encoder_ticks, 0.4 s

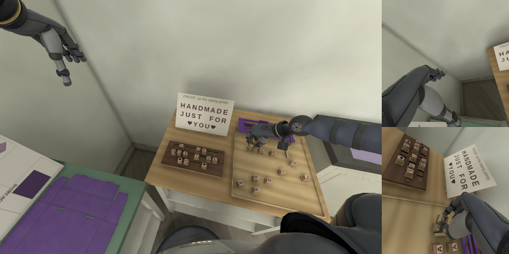R joints 69 85 -100 107 96 -26 -27, 437 -379 87, 0 -1 -100, 78 63 -1, 4, tips 15 34 124, 16 61 125, 7 44 65, -10 41 58, -21 41 52. L joints 100 46 -63 106 74 -101 53, 537 202 474, 0 0 -100, -100 0 0, 96, tips 15 12 123, 21 -106 124, 4 -106 125, -13 -107 122, -28 -104 102. Torso joints 819. Base. Camera 126 -16 666, 63 -13 -77, -21 -98 0
2832,3015,905,3265,3140,1754,1736,4,15,34,124,16,61,125,7,44,65,-10,41,58,-21,41,52,3185,2575,1326,3250,2887,903,2656,96,15,12,123,21,-106,124,4,-106,125,-13,-107,122,-28,-104,102,819,0,0,2048

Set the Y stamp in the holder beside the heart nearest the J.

2797,2981,922,3394,2620,1718,2392,0,17,51,118,18,45,119,7,45,63,-11,43,56,-21,41,52,3185,2575,1326,3250,2887,903,2656,96,15,12,123,21,-106,124,4,-106,125,-13,-107,122,-28,-104,102,819,0,0,2048
